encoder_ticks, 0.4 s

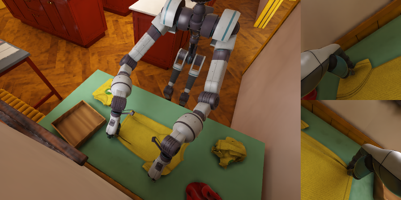R joints 68 25 -42 78 26 -69 32, 900 -168 22, 1 1 -100, 100 1 1, 0, tips 21 47 153, 30 64 155, 6 65 155. L joints 71 12 -25 58 17 -65 17, 981 174 22, 1 0 -100, -100 -1 -1, 0, tips 21 -47 154, 30 -66 156, 5 -62 155. Torso joints 485. Base. Camera 1123 200 974, -51 -26 -82, -49 87 2
2822,2333,1573,2933,2349,1265,2414,0,21,47,153,30,64,155,6,65,155,2860,2180,1759,2712,2239,1306,2238,0,21,-47,154,30,-66,156,5,-62,155,485,0,0,2048

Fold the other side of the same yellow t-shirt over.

2821,2332,1572,2931,2347,1266,2414,0,23,64,148,29,51,150,6,59,152,2859,2181,1759,2713,2239,1304,2237,0,23,-65,148,30,-53,151,6,-56,152,484,0,0,2048
